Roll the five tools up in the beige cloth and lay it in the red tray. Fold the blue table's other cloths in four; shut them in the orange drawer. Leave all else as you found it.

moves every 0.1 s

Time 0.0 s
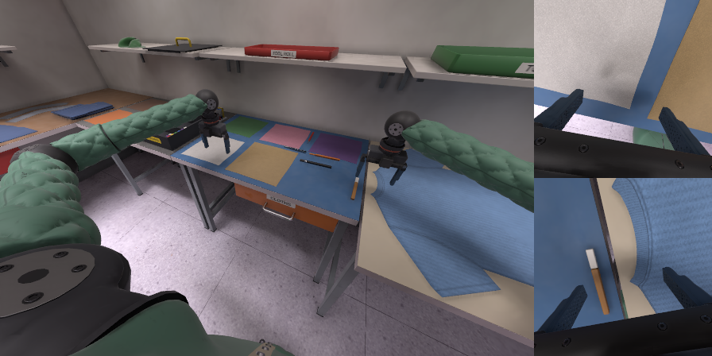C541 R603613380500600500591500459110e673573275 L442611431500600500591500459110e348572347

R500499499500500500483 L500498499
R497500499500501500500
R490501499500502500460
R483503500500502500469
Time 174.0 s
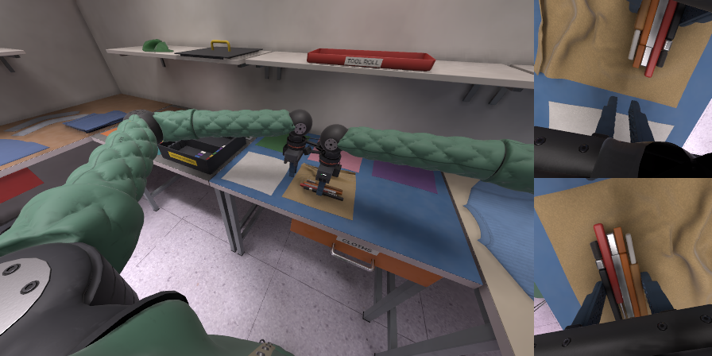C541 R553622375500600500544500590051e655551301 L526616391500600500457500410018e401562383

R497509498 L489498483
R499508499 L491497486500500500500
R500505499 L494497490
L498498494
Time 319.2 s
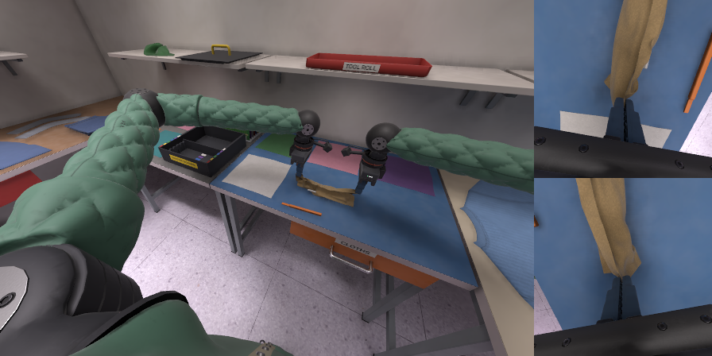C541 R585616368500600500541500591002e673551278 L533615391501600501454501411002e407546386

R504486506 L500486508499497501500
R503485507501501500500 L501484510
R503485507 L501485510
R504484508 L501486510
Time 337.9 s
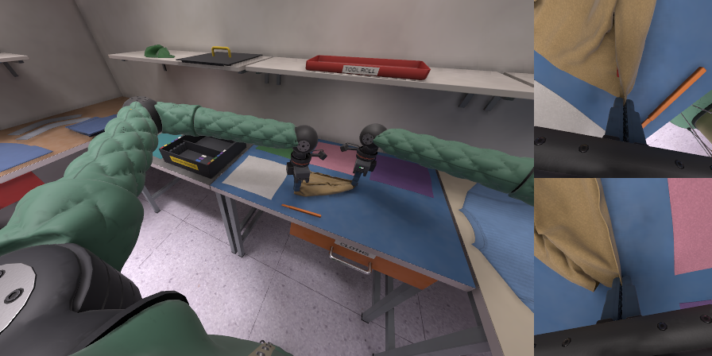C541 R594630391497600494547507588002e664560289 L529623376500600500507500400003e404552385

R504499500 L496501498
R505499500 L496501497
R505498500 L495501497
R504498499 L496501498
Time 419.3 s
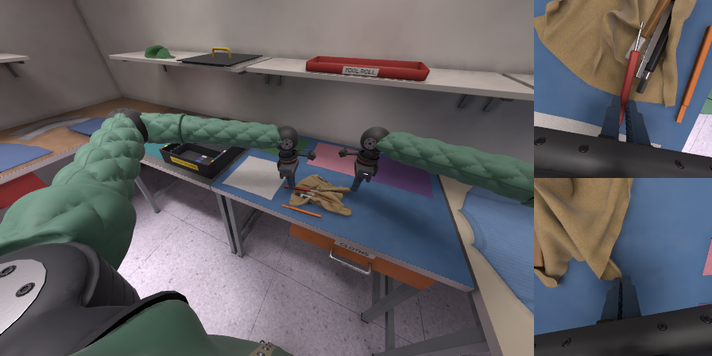C541 R589628381497600494533507594002e668561284 L527628385518598493465500406010e392559380

R506500505 L499496499
R508500506 L499496499
R508499506 L499496499
R508500507 L499495499
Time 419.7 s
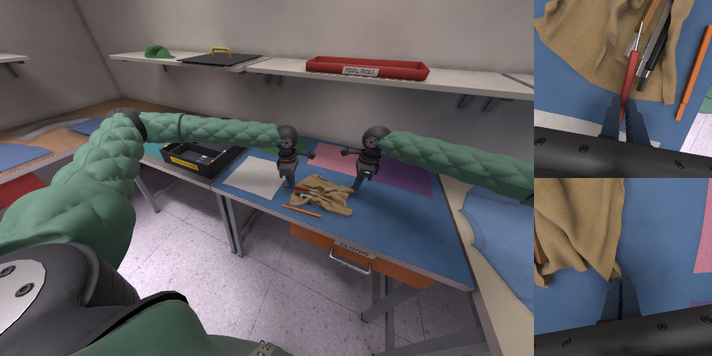C541 R592628384497600494533507594002e668561285 L526627385518598493464500407010e391559380

R507500507500500500500 L499495499
R507500507 L500495499
R508499507 L500495499
R508500506 L500496499
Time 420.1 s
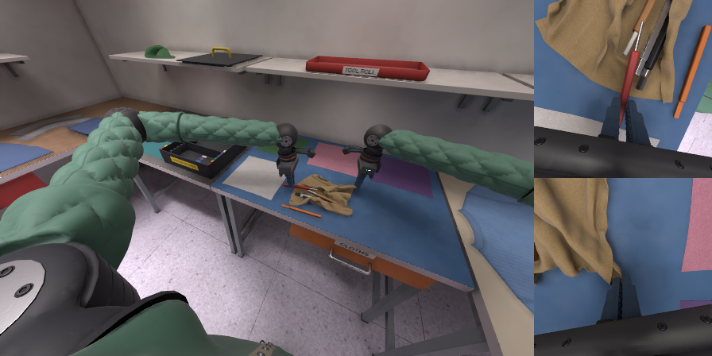C541 R596629387497600494533507594002e667562286 L526625385518598493464500407010e391558379

R507500506 L499496499
R506499505 L499496499
R505499504 L500496500
R503499502
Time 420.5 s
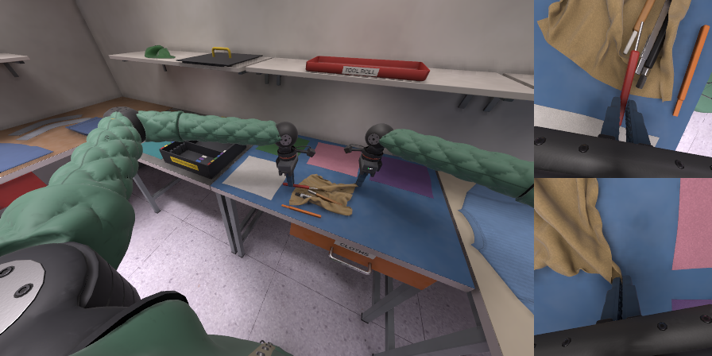C541 R598629390497600494533507594002e667562286 L526625386518598493464500407010e391558379

hold
hold
hold
L499498499
L493497501
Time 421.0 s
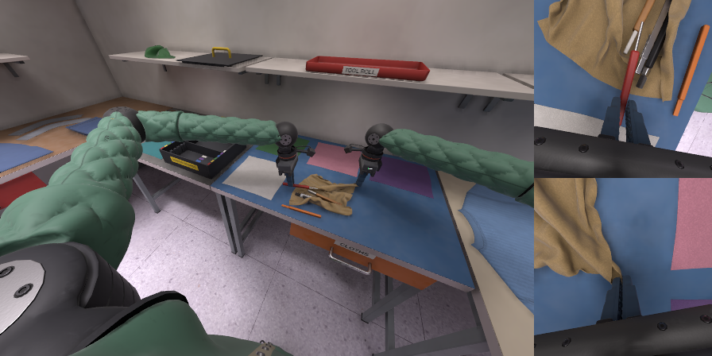C541 R598629390497600494533507594002e667562286 L525624386518598493464500407010e390558379

L486496503
L478495505
L472496507
L470497507501500501500e480497489
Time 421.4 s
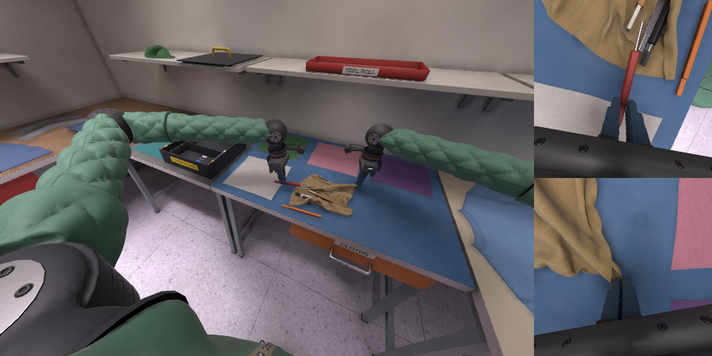C541 R598629390497600494533507594002e667562286 L515624389518598493464500407010e383558375

R501499499 L469498508501500503500
L469498508501500504500
L469501507501500504500
L468499507502500504500
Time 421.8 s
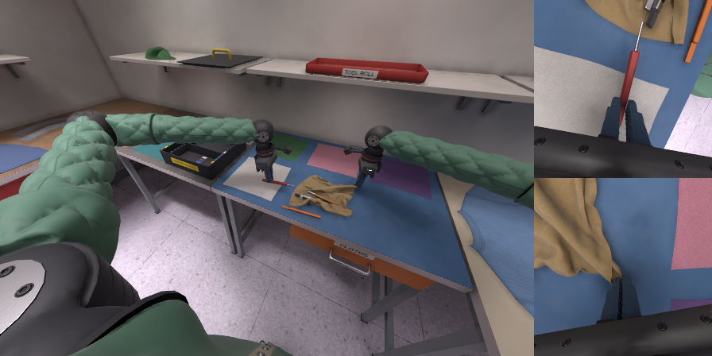C541 R598631390497600494533507594002e667563286 L502625392513599495464500407010e373558370

L468499507502500503500
R500498499 L469499507502500503500
L469500507502500504500e486497490
L470501507501500504500
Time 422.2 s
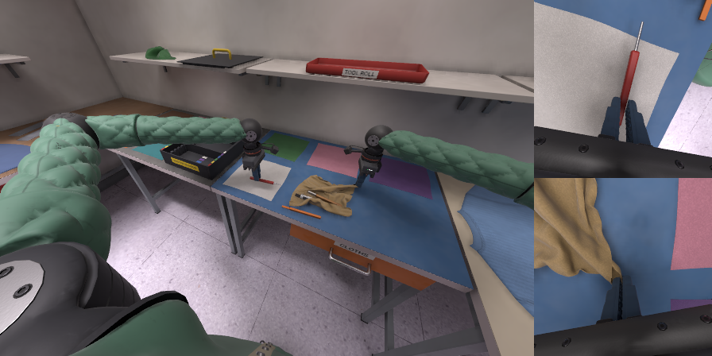C541 R598630390497600494533507594002e667563286 L489625396508600498464501407010e364556363

L472503507501500503500
L479509505501500502500
L486513504
L493513502
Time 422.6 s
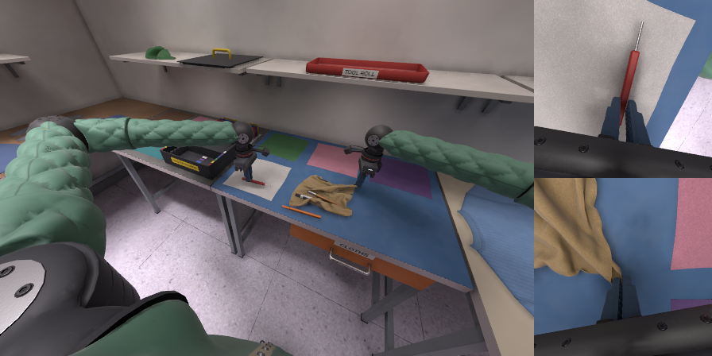C541 R598630390497600494533507594002e667563286 L481630398506600498464501407010e359557359

L496510500500500500510
L498505499501500500508
hold
L501498499
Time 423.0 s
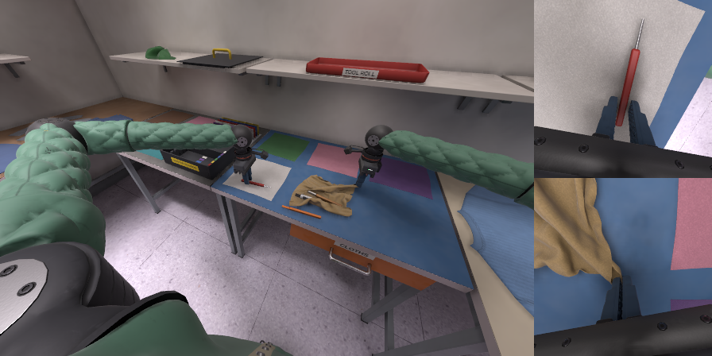C541 R598630390497600494533507594002e667563286 L480632398506600499464501407018e358558358

L501498499500500500506
hold
hold
hold
L500497499
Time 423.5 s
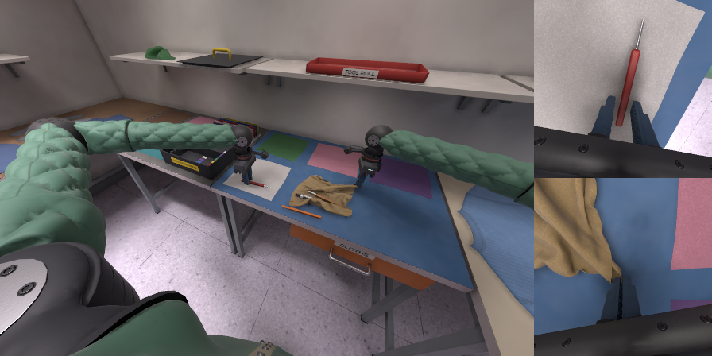C541 R598630390497600494533507594002e667563286 L480632398506600499464501407024e358558358

L501489499
L504480498
L511475499500501500503
L518477500499501500507
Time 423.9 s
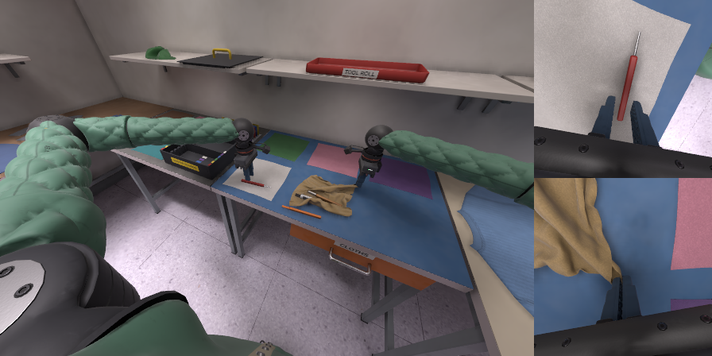C541 R598630390497600494533507594002e667563286 L483625399506600499463501407024e359557359

L529484503499502499500
L537492505499504499512e534498526
L541497505499505498500e538498527
L542497505499504498505
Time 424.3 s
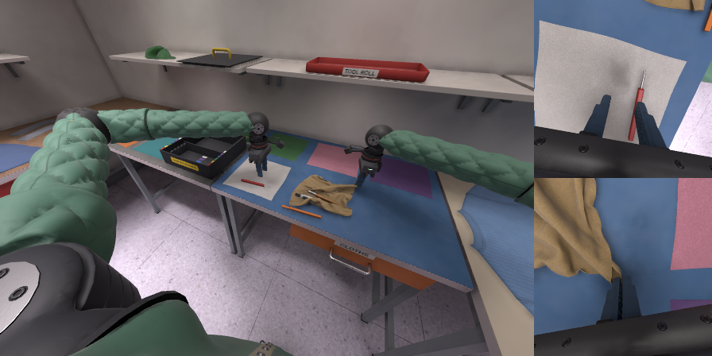C541 R598630390497600494533507594002e667562286 L498622401508600496459500409041e371554368

L542498505499504498500
L541498505500504498504
L541498505500504498500
L542498505499504498505
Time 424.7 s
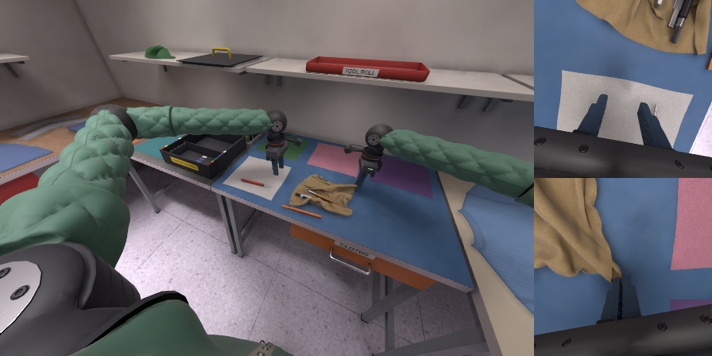C541 R598630390497600494533507594002e667562286 L515621404510599494453500412050e385556377

L541498505499504498500
L542498505499504498505
L542498505499504498500
L541498505500504498504
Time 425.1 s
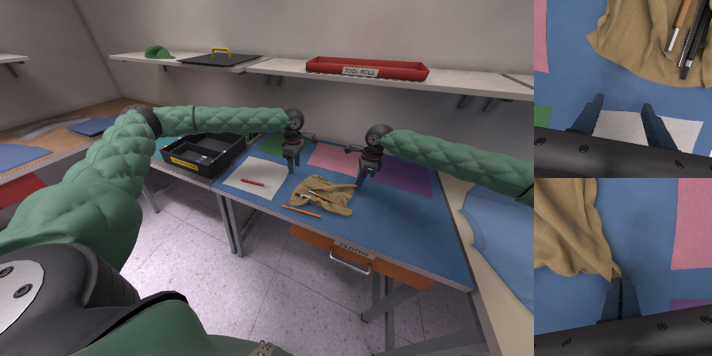C541 R598630390497600494533507594002e667562286 L533621406512599491448499415059e401558383

L538498505500504498500
L533498504500504498500
L526498502
L517498501500501499500
